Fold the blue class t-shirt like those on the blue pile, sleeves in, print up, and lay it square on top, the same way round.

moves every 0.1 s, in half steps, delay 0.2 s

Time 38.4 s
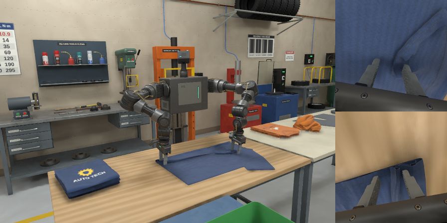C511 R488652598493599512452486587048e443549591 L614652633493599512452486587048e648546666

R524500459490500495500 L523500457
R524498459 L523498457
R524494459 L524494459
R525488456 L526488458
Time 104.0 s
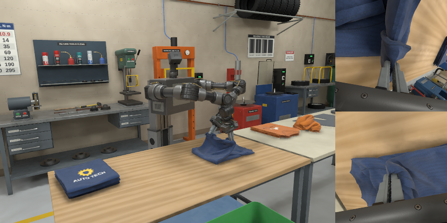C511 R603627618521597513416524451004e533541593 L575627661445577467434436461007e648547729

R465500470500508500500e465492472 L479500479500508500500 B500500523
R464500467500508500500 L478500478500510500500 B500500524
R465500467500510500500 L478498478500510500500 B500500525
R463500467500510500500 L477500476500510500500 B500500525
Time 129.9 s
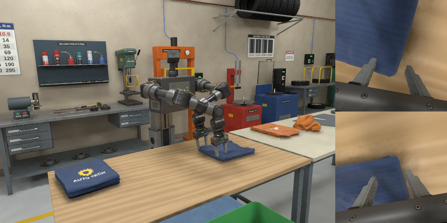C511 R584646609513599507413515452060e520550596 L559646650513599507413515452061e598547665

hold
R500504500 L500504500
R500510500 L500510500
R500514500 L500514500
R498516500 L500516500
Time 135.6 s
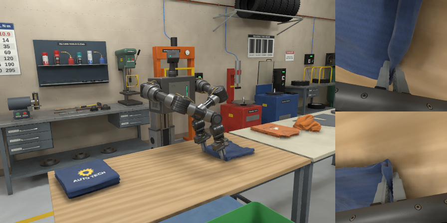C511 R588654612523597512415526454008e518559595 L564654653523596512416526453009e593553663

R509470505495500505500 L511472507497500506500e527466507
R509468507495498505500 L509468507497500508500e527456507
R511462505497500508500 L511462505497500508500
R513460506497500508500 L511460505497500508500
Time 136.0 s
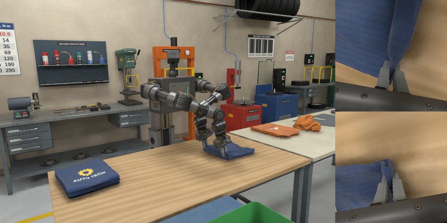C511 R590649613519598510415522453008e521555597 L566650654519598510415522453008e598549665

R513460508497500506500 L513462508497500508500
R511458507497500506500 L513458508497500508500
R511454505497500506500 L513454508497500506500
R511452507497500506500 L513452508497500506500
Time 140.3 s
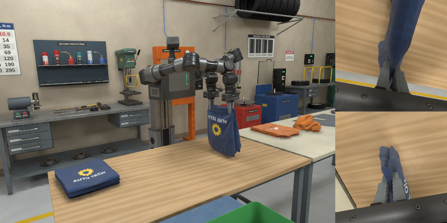C511 R601578618504600503413505452008e537495616 L577578660500600500413500451008e625485688

R500454500e500454498 L500454500e500454500
R498460502e500458498 L500460502e500458498
R498470500e500466498 L500472502e500468496
R500484500 L500484500e500484498
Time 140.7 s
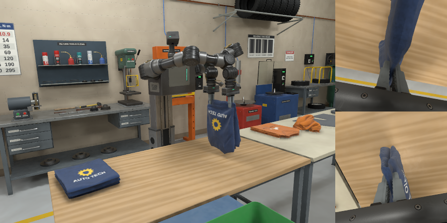C511 R601569618504600502413505452008e537486616 L577569660500600500413500451008e625476688

hold
L500498500
R500498500 L500498500
hold
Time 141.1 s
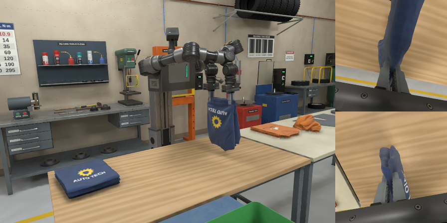C511 R600565619504600502413505451008e537481616 L577565660500600500413500451008e625472687

hold
hold
hold
hold
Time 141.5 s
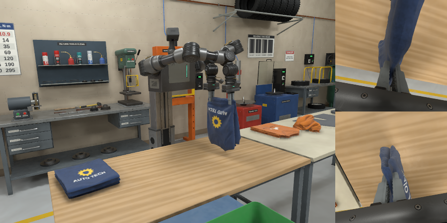C511 R601565619504600502413505452008e537481616 L577565660500600500413500451008e625472688

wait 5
R498498500 L500498500500502500500
R494498497498502502500 L500498502500504498500
R489496495498506504500e503488506 L502496502502506496500
R487494494498510504500e496484502 L502494504502508498500
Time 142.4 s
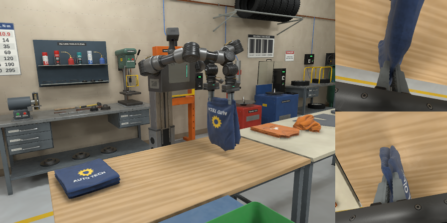C511 R600565619504600502413505452008e537481616 L577565660500600500412500452008e625471688

R485492492500512502500e489484493 L504494502502512498500
R485494492500514500500 L506494503500514500500
R485494492500514498500 L508492503500516500500
R483492492500516498500 L508492503500516498500
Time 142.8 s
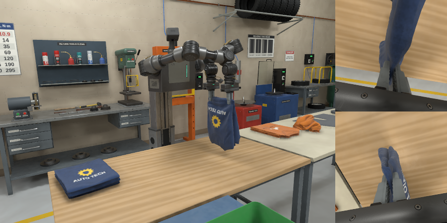C511 R598564617502600501410503457008e536479615 L577564660502600501410502457008e624470687

R481492492500518498500 L510492501500518498500
R481490492500518498500e480488481 L508492501500520498500
R479490491500520498500e474480481 L510490501500520498500
R477490491502522498500e474484479 L510490501502522496500
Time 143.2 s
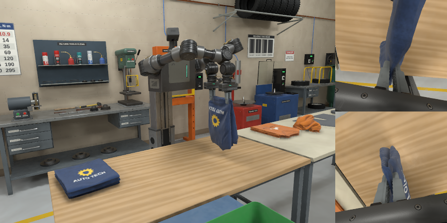C511 R595563616504600501406504467008e532478611 L579563661503600501406503467008e625469688

R475490491502522498500e471490474 L512490501502522496500
R475490491500522496500 L512490497500524496500
R475490493500524496500 L514490498500524496500e493474509
R472488495500526496500 L514488498500526496500e487462510
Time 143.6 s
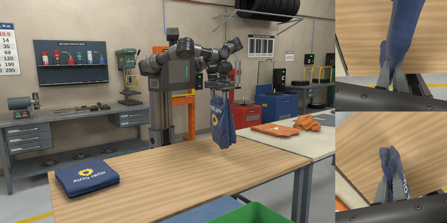C511 R590561614506600501402506482008e527475606 L581561661505600501402505482008e625467689

R470488494500526496500 L514488498500526496500e487466508
R472486495500526496500 L515488496500526496500
R472488495500526496500 L515488494499526494500
R472488495500528496500e468486482 L517488492499528494500
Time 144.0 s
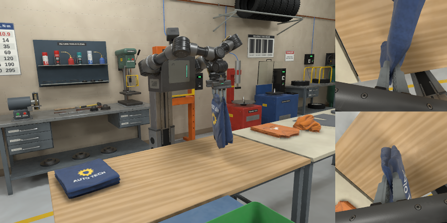C511 R585559612509600500400509499008e520474601 L584559660508600500400508499008e623461691

R470488496498528496500e467478486 L517486490499528494500
R470486498499528494500e469478488 L515486490499528494500
R469486502499528494500e467484486 L515486490499528494500
R469486502499528494500 L514486488499528494500
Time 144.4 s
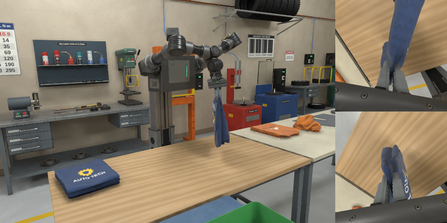C511 R579556611512599498402512518008e514472597 L588556658512599498402512518008e622459693

R471486503499528494500 L514486486499528494500
R472488501499528494500 L516486484497530494500
R473488503497526494500e478480495 L516488484497528494500
R475486503497526494500e483466506 L514488484497526494500
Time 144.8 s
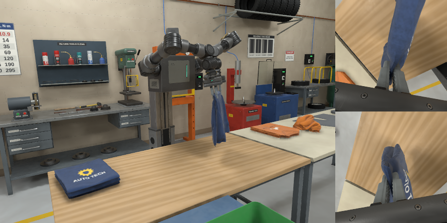C511 R573554611516599494409517537008e508469594 L591554656515599494408516537008e622456694

R475486505497528494500e485468506 L512486483495526491500
R475488507497526496500 L512486485495526493500
R477488507497526496500 L510488483495526493500
R479488506497524496500 L510490481497524494500
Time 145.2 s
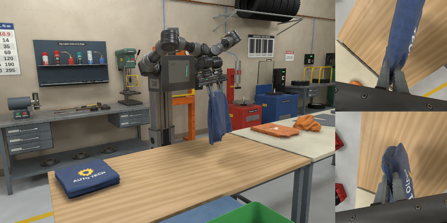C511 R568551612519597488418522553008e504464594 L594551652518598488418522553008e622454695

R481490506497522496500e495474511 L510490481497524494500
R483490506495522495500e500462520 L508488483495522495500
R483490508495520495500e502468520 L508488485495520495500
R485490510496518498500e502480514 L505490489497518496500
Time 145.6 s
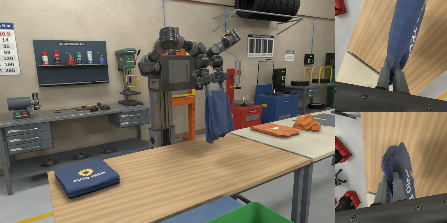C511 R564549613520596482429527565008e502461595 L596549648520596482429526565008e622453696

R487492508496516498500 L505492489497516496500
L503496490496510498500
L501498494
hold
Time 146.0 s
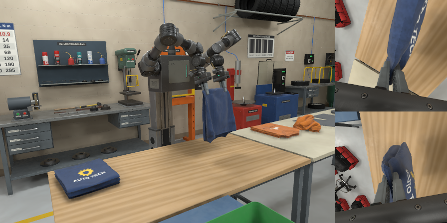C511 R561547615520595477439531573008e503456598 L597547646520595477439531573008e623453698

hold
hold
hold
hold
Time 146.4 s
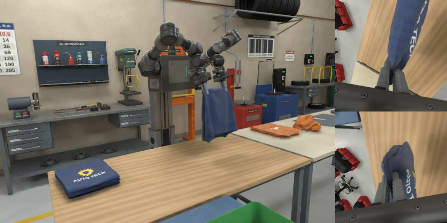C511 R560547615520595476440531574008e503456598 L597547645520595476440531574008e623453698

R500498500
hold
hold
hold
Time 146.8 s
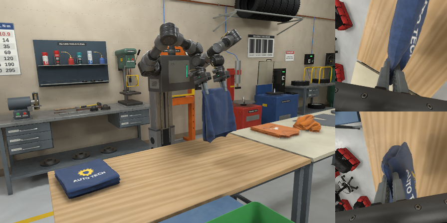C511 R560547615520595476440531574008e503456598 L597547645520595476440531574008e623453698

hold
hold
hold
hold
